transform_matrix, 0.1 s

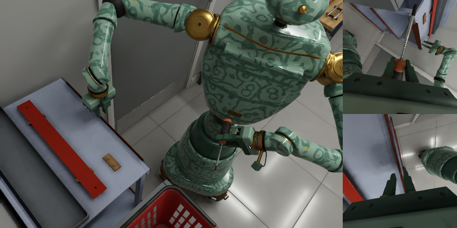R 355 -491 968, 0 0 -100, -90 43 0, 21. L 334 -34 1036, -4 -80 -60, 7 -60 80, 26. Base. Camera 870 -167 1838, -58 -7 -81, -31 94 14
right matrix: -0.433 -0.901 -0.002 0.355 -0.901 0.433 0.005 -0.491 -0.004 0.004 -1.000 0.968; gripper: 0.021
left matrix: 0.997 0.069 -0.038 0.334 0.012 -0.600 -0.800 -0.034 -0.078 0.797 -0.599 1.036; gripper: 0.026
base: 0.000 0.000 0.000

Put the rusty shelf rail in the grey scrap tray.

right matrix: -0.433 -0.902 -0.003 0.355 -0.902 0.433 0.005 -0.491 -0.004 0.005 -1.000 0.950
left matrix: 0.997 0.070 -0.038 0.334 0.012 -0.600 -0.800 -0.034 -0.078 0.797 -0.599 1.036; gripper: 0.000
